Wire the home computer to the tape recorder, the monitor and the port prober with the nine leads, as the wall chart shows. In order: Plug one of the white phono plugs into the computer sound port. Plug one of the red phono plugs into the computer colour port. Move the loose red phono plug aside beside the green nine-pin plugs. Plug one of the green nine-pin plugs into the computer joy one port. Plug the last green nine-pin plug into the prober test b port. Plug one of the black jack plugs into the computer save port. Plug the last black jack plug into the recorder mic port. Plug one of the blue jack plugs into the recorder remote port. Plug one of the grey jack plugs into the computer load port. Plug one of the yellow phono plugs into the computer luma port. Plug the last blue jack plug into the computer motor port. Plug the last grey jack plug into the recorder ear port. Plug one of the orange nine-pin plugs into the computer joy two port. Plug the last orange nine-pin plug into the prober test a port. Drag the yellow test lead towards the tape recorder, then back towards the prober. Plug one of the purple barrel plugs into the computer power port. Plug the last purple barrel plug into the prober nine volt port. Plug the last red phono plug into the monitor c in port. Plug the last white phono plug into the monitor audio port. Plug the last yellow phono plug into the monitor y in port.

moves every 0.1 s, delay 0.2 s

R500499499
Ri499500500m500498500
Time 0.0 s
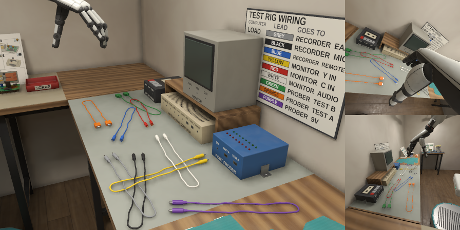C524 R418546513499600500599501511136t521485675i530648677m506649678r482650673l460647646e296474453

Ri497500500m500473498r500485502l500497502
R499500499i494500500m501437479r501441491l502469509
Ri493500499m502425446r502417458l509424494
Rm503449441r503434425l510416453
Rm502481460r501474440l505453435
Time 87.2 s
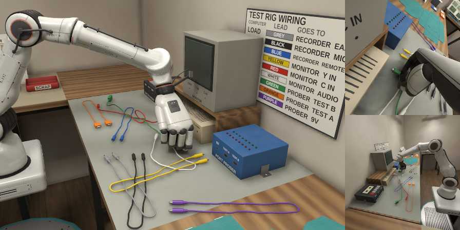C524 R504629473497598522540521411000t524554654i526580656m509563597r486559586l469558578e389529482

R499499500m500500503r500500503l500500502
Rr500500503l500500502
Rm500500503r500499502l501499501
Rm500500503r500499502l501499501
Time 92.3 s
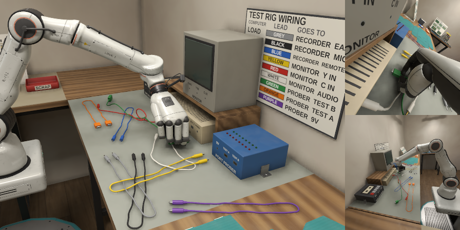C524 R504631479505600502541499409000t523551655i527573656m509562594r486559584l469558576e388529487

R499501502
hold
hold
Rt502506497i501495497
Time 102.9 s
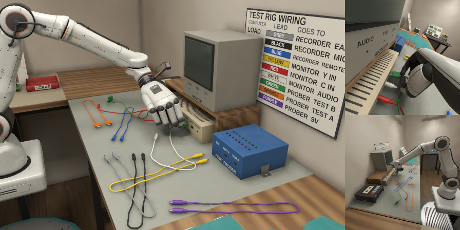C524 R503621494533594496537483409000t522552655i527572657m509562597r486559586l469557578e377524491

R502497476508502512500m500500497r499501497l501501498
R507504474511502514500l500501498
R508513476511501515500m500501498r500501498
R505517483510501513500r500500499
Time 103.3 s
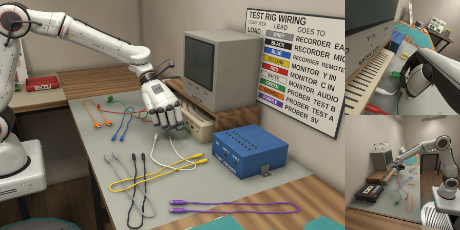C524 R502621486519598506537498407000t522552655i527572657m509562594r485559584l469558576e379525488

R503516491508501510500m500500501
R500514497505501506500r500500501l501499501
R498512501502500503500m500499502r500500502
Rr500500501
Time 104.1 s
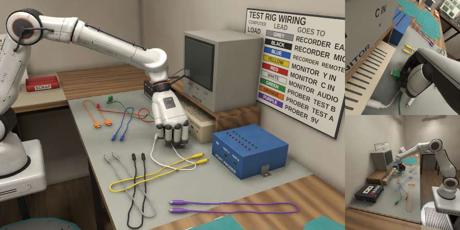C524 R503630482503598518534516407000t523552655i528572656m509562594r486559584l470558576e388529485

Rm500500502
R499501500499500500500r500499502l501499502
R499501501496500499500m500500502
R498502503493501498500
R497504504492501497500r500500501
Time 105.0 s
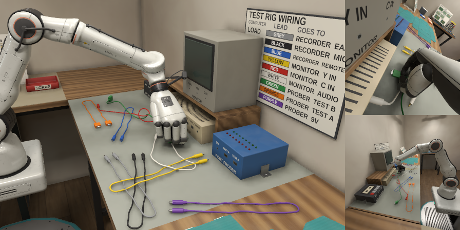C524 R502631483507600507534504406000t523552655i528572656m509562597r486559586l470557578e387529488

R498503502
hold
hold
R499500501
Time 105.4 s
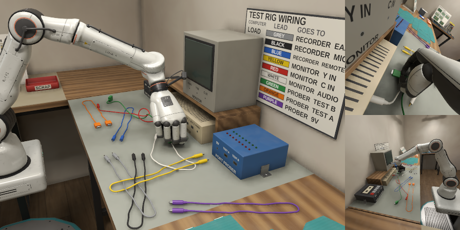C524 R502631483507600506534504406000t523552654i528572656m509562597r486559586l470557578e387529488

R499497500
R498489500
R497481502500500499500
R495474511501500495500
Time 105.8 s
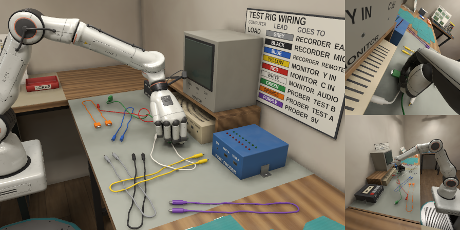C524 R502629483506600506534504406000t523552655i527572656m509562597r486559586l470557578e387529488

R494474520502501492500
R494485524502500493500
R496500522502499496500m500500499r500500499
R500509515l500500499
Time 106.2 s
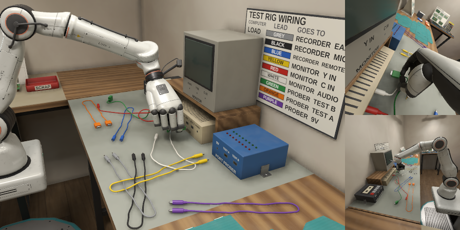C524 R501620491515598508534503406000t523552655i527572657m509562597r486559586l470557578e380525489

R503510508501500500500
R502506503m500500498r499501498l500501499
R500502500r499501498l501501498
Rm500501498r500501498
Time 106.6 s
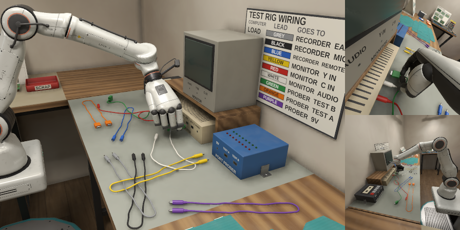C524 R501624495516598509534503406000t523552655i527572657m509562596r486559585l469557577e381526490

R499499499m500501498r500501498
hold
hold
R499498500501502495500
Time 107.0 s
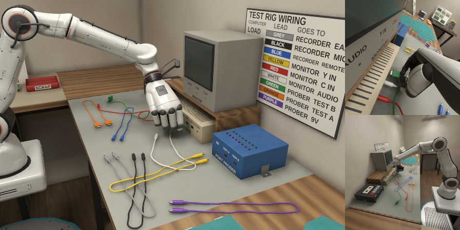C524 R502624495516598510534504406000t523552655i527572657m509563593r486560583l470558575e381526490

R498497501502503490500
R498497502502502490500
R500498501502501493500
R501499501501501496500
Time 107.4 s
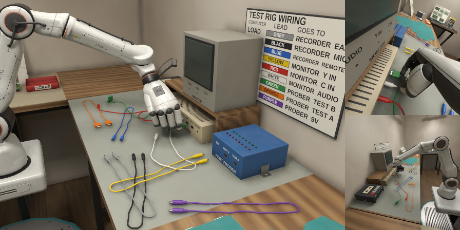C524 R502623496527596511532502405000t523552655i527572657m509563593r486560583l470558575e378524489

hold
hold
hold
hold
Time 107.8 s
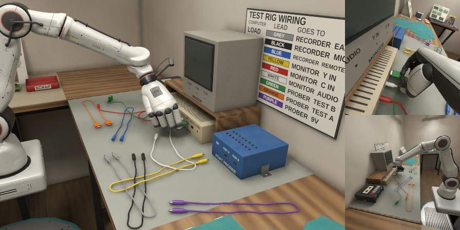C524 R502623496530595512531502405000t523552655i527572657m509563593r486560583l470558575e377524489

R500500499
hold
R500500499
R501499500
hold
R501499500
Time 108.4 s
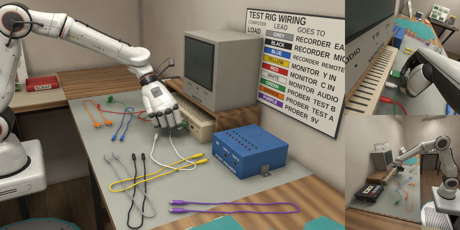C524 R503624496530595512531502405000t523552655i527572657m509563593r486560583l470558575e377524490

R501499501
R502499501
R502498501
R502497502m500499501r500499501l500500501
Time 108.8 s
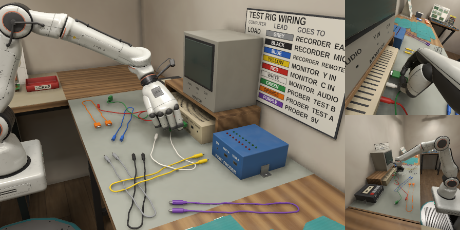C524 R503624496530595512531502405000t523552655i527572657m509563593r486560583l470558575e378525490

R502496503m500499502r500499502
R502496503m500499503l501500502
Rt503506498i501494497l501500501
Rm500501500
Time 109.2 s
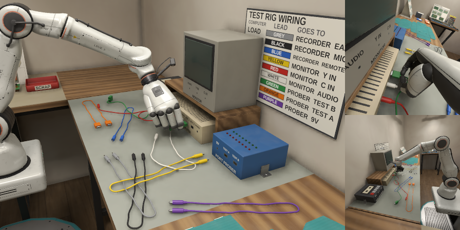C524 R504623497530595512531502405000t522552655i527572657m509562595r486559584l469558576e378525490

Rt503507497i501493496r500500499l500500499
Rt503508497i501492496m500500498r500501498
hold
Rt503509496i501491495m500500498r499501498l501501498
hold
R503497503501501499500t504510495i502490494m500501500r500499500l501500500
R505497505502501498500t504511495m500500502r500499502l500499502
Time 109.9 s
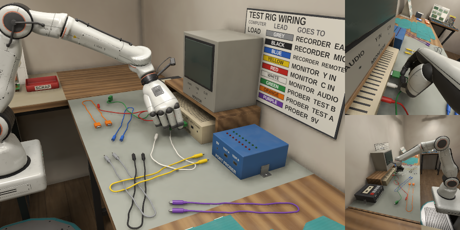C524 R504623497530595512531502405000t522553655i527572657m509563593r486560582l469558575e378525490

R507497506502501498500i502489493
R508496506501501497500t503512494i501488493
R508496506501501497500
R509495506502501497500t503513493i501487492l501500500
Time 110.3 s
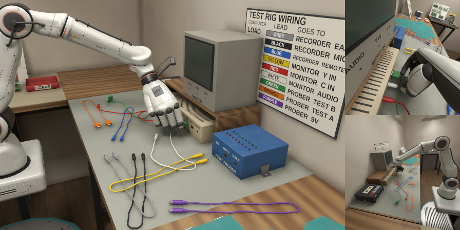C524 R505622498532594513529503404000t522553655i527573657m509563594r486559584l469558576e378525490

R514494509502500497500
R515494509501500497500
Rt505514493i501485491m500500499r500500499l501500499
hold
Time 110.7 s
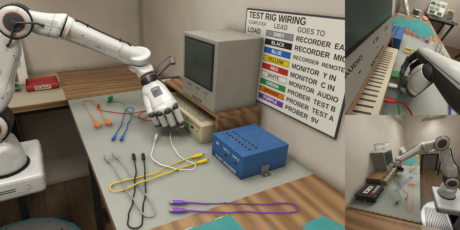C524 R504623498535593514525505403000t521554654i529573657m509563594r486559584l469558576e378525490

Rt505515493r500501499
hold
Rt506516492i503484490m500500499r500501499l500501499
hold
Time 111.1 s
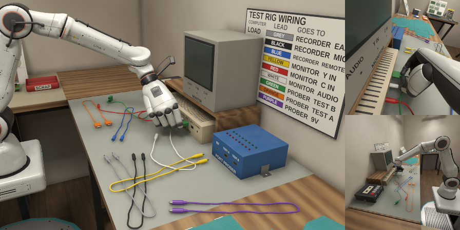C524 R505622498536592514525505403000t520554655i527573656m509563593r486560583l469558575e378525490

Ri504483489m500500499r500500499
R509496506t506511494i502489493m500500502r500499502l501499502
R505497503t505502498i500501498m500500503r500500505l501497504
R501499501t504496500i498510500m500499511r500498508l501496506
R499499499500499500500t504494501i498511501m500499509r500499506l501499507
R498500498t503494501i498510502m500500507
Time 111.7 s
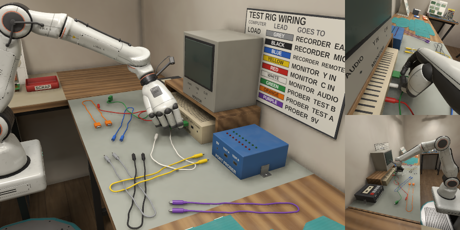C524 R505622498537592514526505404000t522554654i527575655m509563595r486559586l469556578e377524490

R498500499t503495501i500503500m499500503r500500503l500500502
Rt502496501l500500501
Ri500499500m500500501r500499502l500500501
Rt501498501
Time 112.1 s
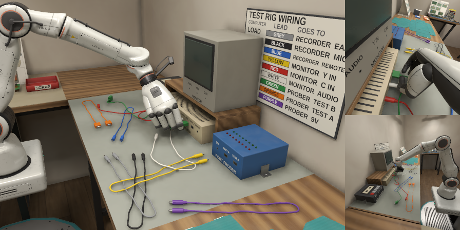C524 R504622498536592515527505404003t525549654i525585657m509562605r486558592l470555584e376524490

hold
R499498500
R496491499
R492483500
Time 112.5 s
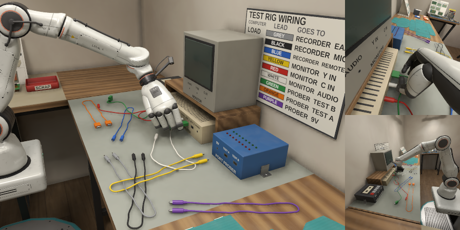C524 R504622498536592515527505404005t525548655i525585657m509562605r486557594l469555585e376524489

R484477510499496501500t499501500
R478476523497492502500
R474478536496488502500
R474483543496486503500t500501500
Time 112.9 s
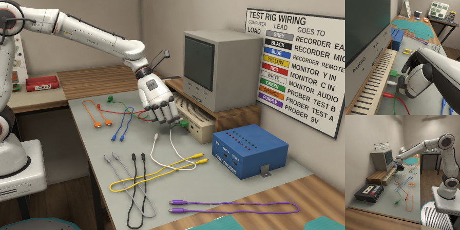C524 R498614503534593515532503405004t525548655i525585657m509562605r486557594l469555585e369522488

R474487545497485503500
R474489547497485504500
R472491547497485504500
R471493545497485503500
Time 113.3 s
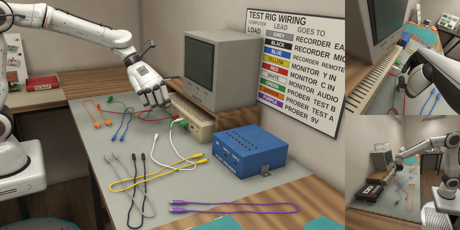C524 R487608522527595516551499414003t525549655i525585657m509562605r486557594l469555585e361520488

R468495542497485503500
R464498540497485504500
R461501537497485504500
R458504535497485504500
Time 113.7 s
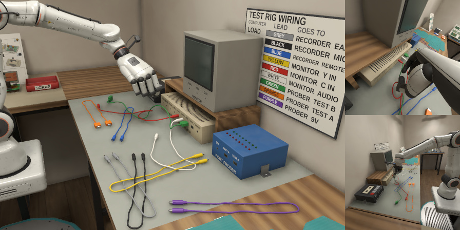C524 R473606541520597515568497427003t525549655i525585657m509562605r486557594l469555585e356519488

R455507531497485504500
R455508527497485504500
R454509526497485504500
R454510526497485504500
